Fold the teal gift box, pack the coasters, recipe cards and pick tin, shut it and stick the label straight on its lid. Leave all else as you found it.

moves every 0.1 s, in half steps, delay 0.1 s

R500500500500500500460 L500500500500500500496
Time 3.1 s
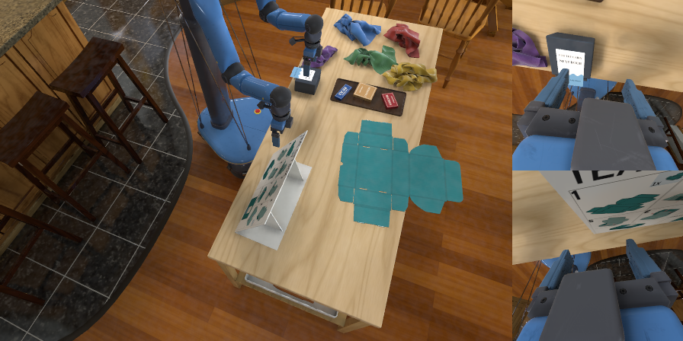C561 R512773444500600500462500408094e464740503 L550775542500600500461500408094e504740603

R501508524500500500460 L505510504500522500500
R503524560500500500460 L516526508500556500500
R504534585500500500460 L521536511500576500500
R505536592500500500460 L524538512500582500500
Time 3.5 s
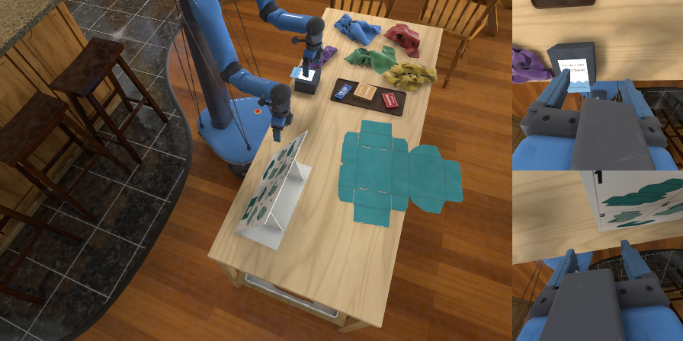C561 R513777453500600500462500408070e462742508 L552779543500600500438500422090e504741604

R506536591500500500460 L524538512500582500500
R505536589500500500460 L524536512500582500500
R504536588502500499466 L524536512499582498500
R504536588 L524538509499584498500
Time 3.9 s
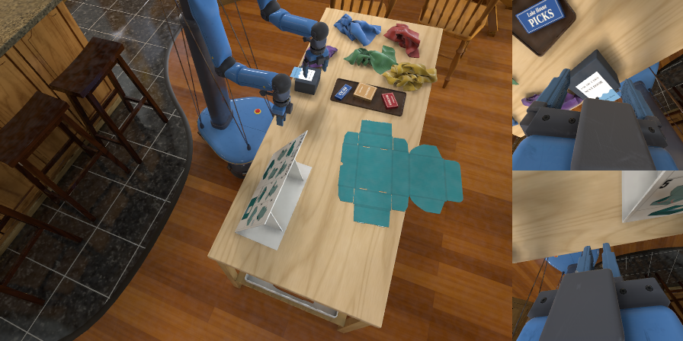C561 R514785473500600499462499408012e455746520 L557787546500600500404500473090e505741605

R505536589 L523538510500584500500
R505536589 L524536512500582500500
R505538589 L517528510500560500500
R506536588 L508512504500528500500
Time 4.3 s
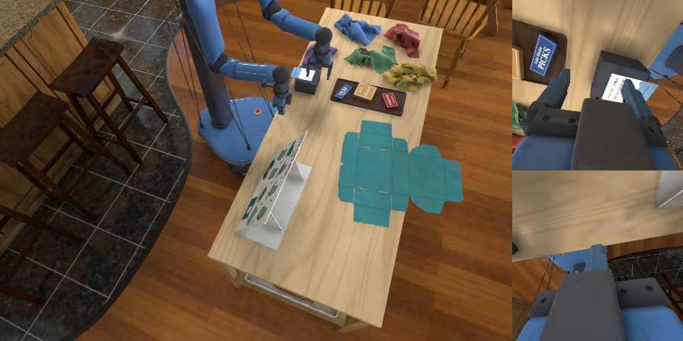C561 R515793492500600500462500408000e446747529 L562795548500600500405500533090e507740606

R504526565
R499512528
hold
hold
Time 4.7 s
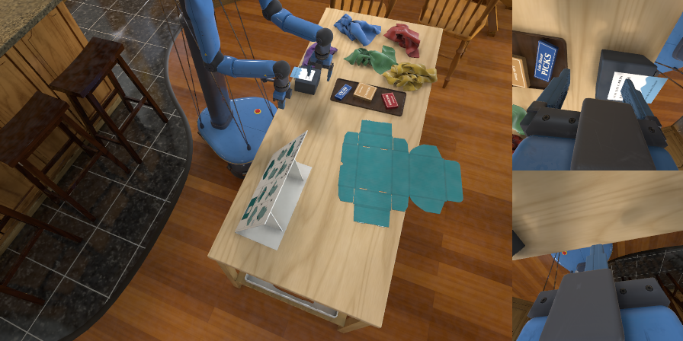C561 R515797503500600500462500408000e441747532 L563796549500600500408500539090e508740606

hold
hold
hold
B499499501
B498497502
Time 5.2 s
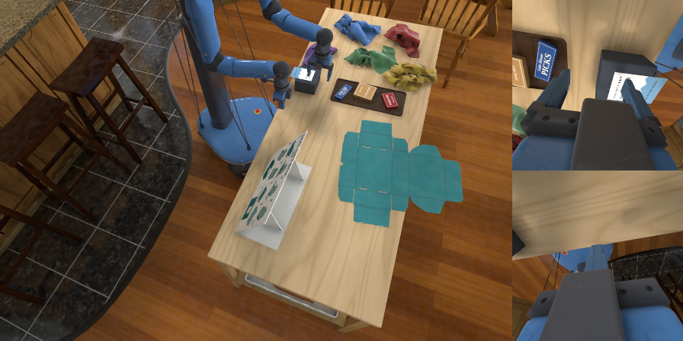C561 R515797503500600500462500408000e441747531 L563796548500600500408500539090e507740606

B497496503
B497494503
B495492504
B494490506
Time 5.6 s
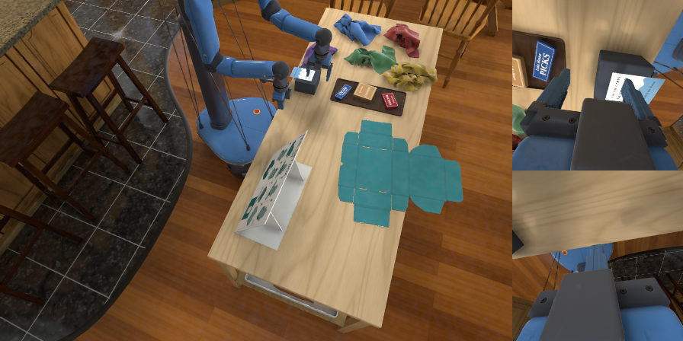C561 R514797502500600500462500407000e439747530 L562796548500600500408500538090e506740605

B493489507
B492487508
B491485509
B490483510
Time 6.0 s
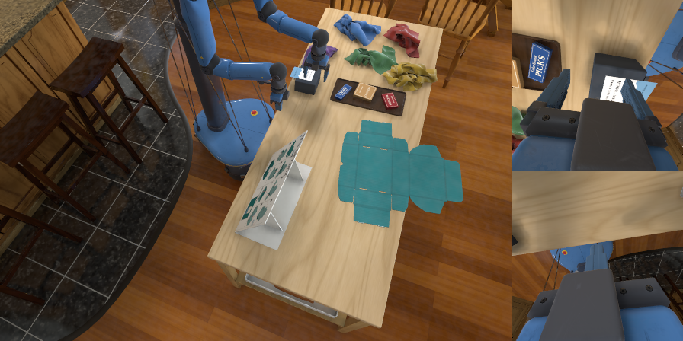C561 R511797500500600500464500407000e436747527 L558796547500600500407500536090e501740603

B489482511
B488481512
B488479513
B487477513
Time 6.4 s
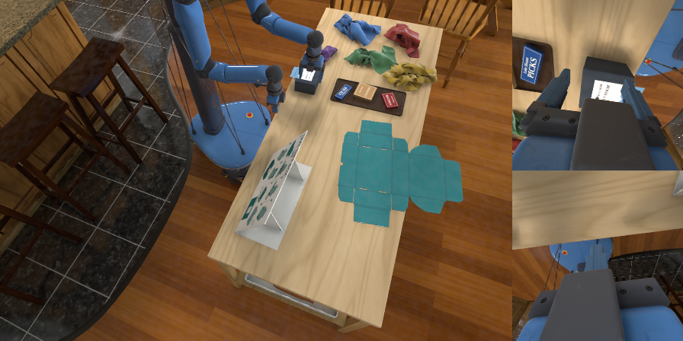C561 R507797497500600500468500405000e431747521 L552796546500600500406500533090e493740599

B485475514
B484474515
B484473517
B483472518
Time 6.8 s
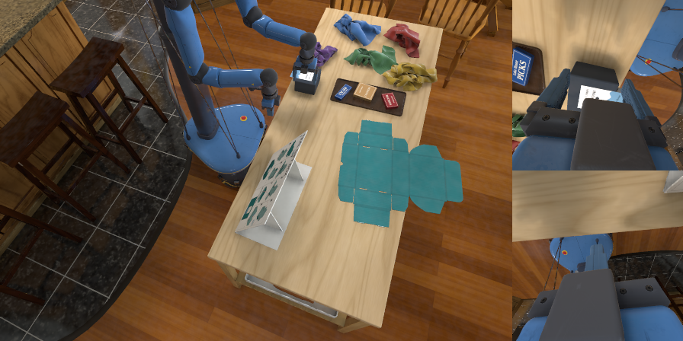C561 R501797493500600500472500404000e424747513 L544796543499600500404500529090e482740594

B482470518
B481468519
B481467520
B480466520
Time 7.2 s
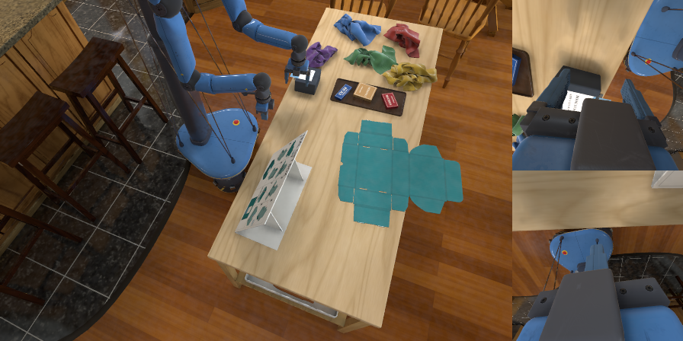C561 R494797487500600500477500403000e416747503 L534796539500600500403500523090e470740587

B479464521
B478463522
B478462523
B477462523
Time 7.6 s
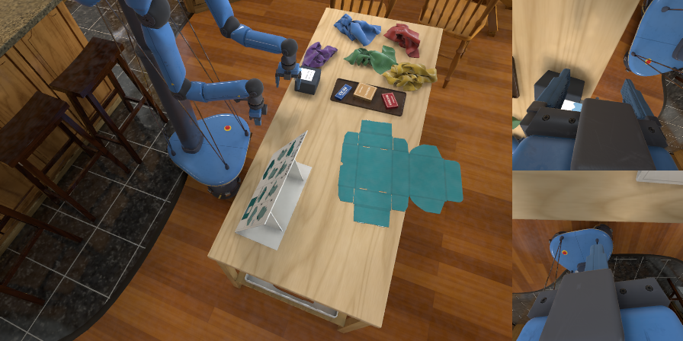C561 R486797479500600500483500401000e407747490 L522796534500600500401500517090e456740577

B477461524
B476459525
B475458525
B475457525
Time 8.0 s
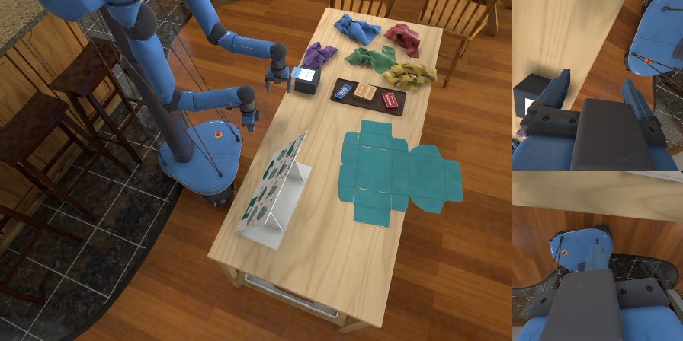C561 R478797470500600500491500400000e398747475 L510796528500600500400500510090e440740566

B475457526
B474456527
B473455527
B473454527
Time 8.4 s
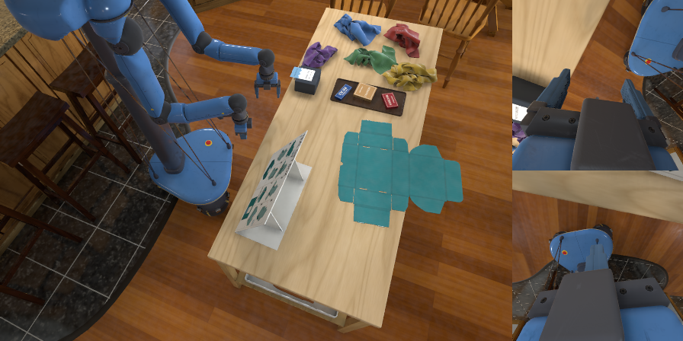C561 R470797460500600500499500400000e390747459 L497796520500600500400500502090e425740552

B473454527
B473453528
B473452529
B473452529
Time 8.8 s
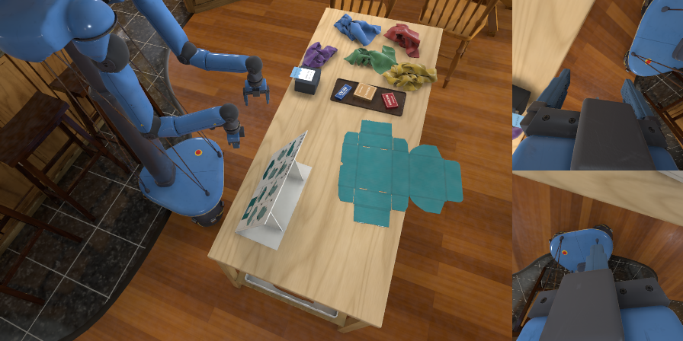C561 R462797448500600500507500400000e383747440 L484796510500600500400500493090e409740536

B472452528
B472452528
B472452529
B472452530
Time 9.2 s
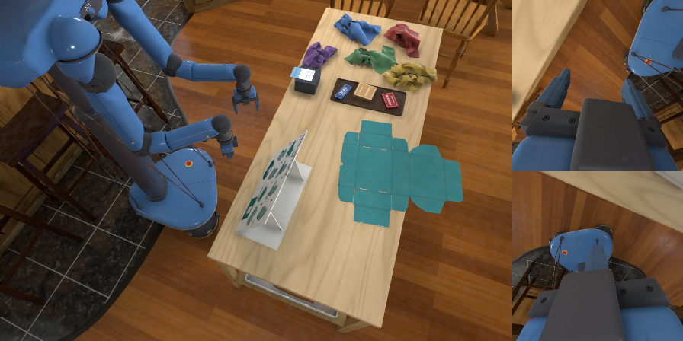C561 R455797434500600500516500401000e377747420 L472796498500600500401500485090e395740518

B471451529
B471451529
B472451529
B472452529
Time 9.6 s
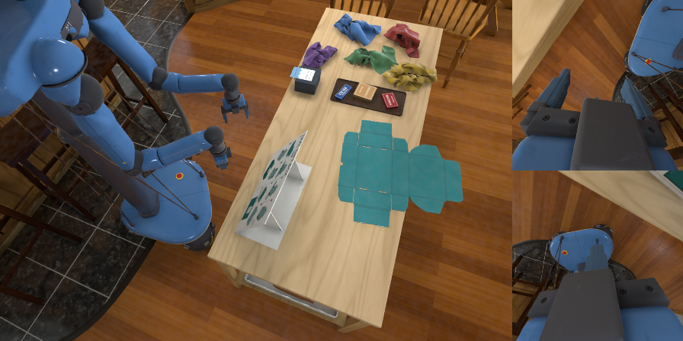C561 R449797421500600500525500403000e373747399 L460796486500600500403500476090e382740498

B472452529
B472452529
B472452529
B472453528
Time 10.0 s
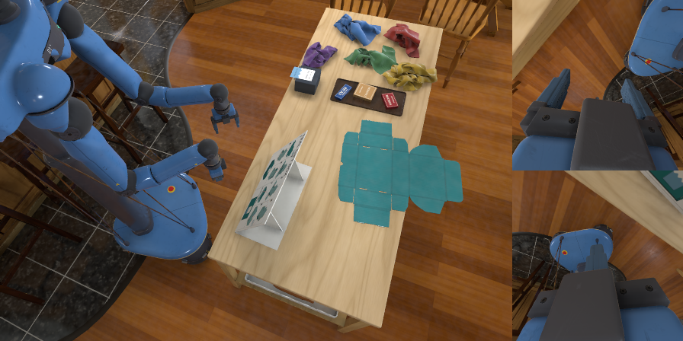C561 R445797407500600500533500406000e370747378 L450796473500600500406500467090e371740478

B473453528
B473453528
B473454528
B473455527
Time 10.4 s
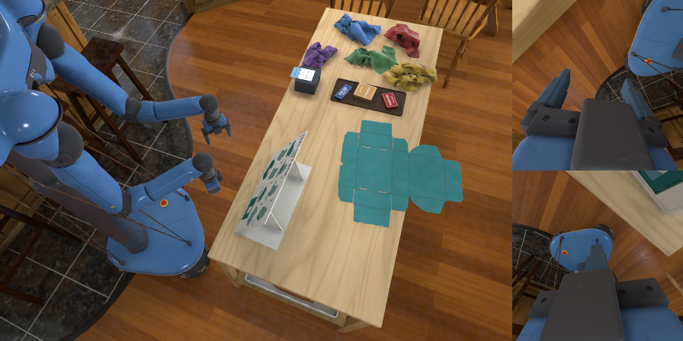C561 R442797393500600500541500409000e370747358 L441796459500600500409500459090e362740457

B474455526
B475456526
B475457526
B475458525
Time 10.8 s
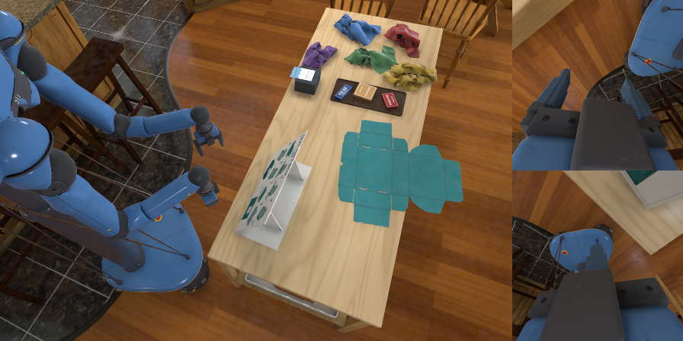C561 R440797379500600500549500413000e371747338 L434796445500600500412500452090e355740437

L500500500 B475459525
B476460524
B477461524
B478461523
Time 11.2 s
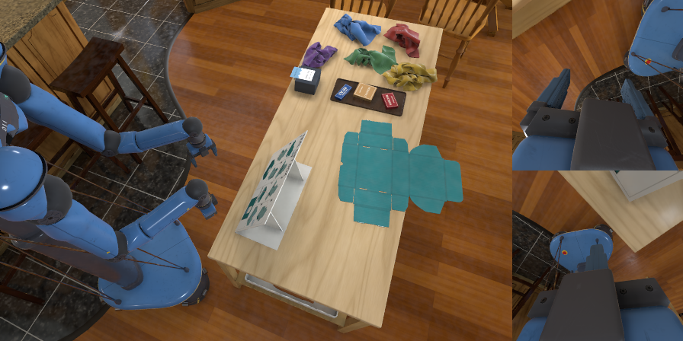C561 R439797366500600500555500417000e374747321 L428796431500600500416500445090e350740417

B478463522
B479464521
B480465521
B480467520
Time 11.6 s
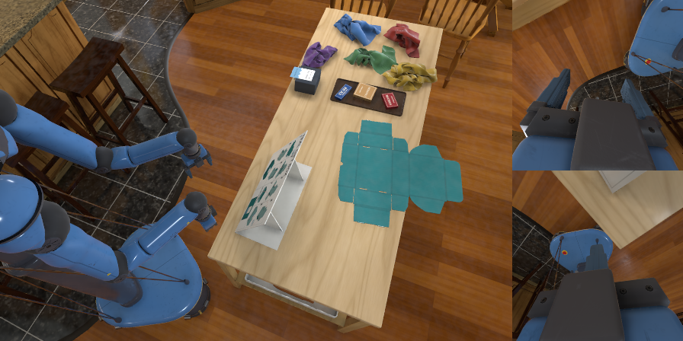C561 R439797355500600500561500421000e377747305 L424796419500600500420500440090e347740400

B481468520
B482469519
B482470518
B483472516
